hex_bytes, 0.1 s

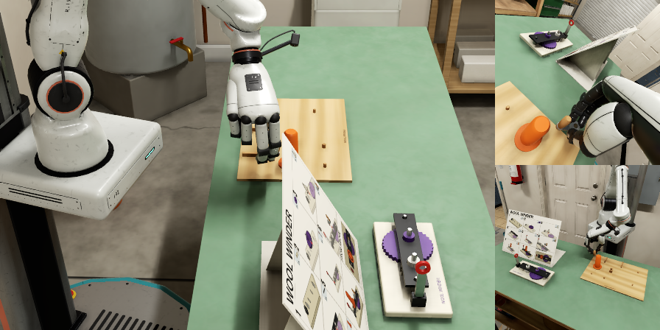R 15 900 1313, 0 100 0, 14 0 -99, 9, tips 22 52 175, 34 82 177, 9 84 177, -14 60 80, -31 59 72. Base. Camera 981, -1 58 81, 100 2 0

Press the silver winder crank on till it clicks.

8978D977C800811745FFF800800800800800800800800800800800800800800800800800800
